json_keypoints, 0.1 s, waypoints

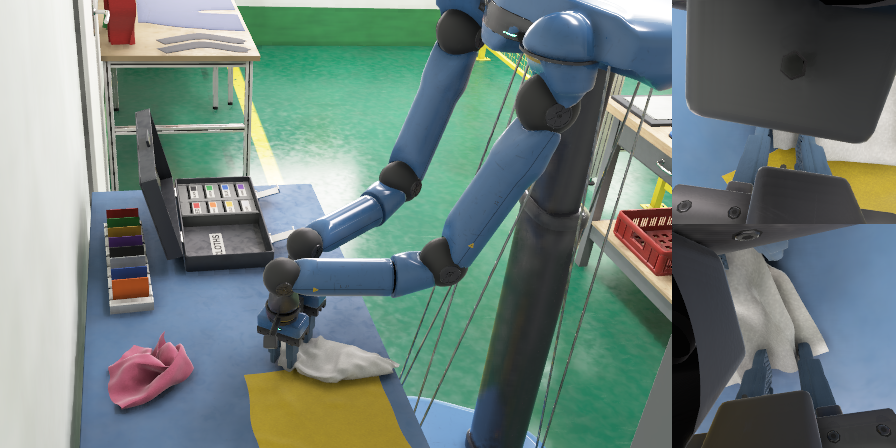R 470 67 14, -1 3 -100, 80 -59 -2, 28. L 522 154 22, -8 -11 -99, -81 59 0, 28. Base. Camera 792 1426 1102, -23 -83 -50, -97 23 8
{"right": {"points": [470.5, 63.6, 134.4, 450.4, 81.7, 15.0, 489.1, 53.2, 13.9]}, "left": {"points": [530.8, 167.0, 141.1, 502.7, 168.2, 22.1, 541.0, 140.0, 22.2]}, "base": [0.0, 0.0, 0.000]}

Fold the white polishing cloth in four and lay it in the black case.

{"right": {"points": [470.1, 61.4, 153.2, 449.7, 80.1, 34.0, 488.4, 51.6, 32.6]}, "left": {"points": [524.4, 157.5, 164.3, 501.5, 166.3, 44.4, 540.4, 139.0, 44.4]}, "base": [0.2, 0.3, 0.000]}
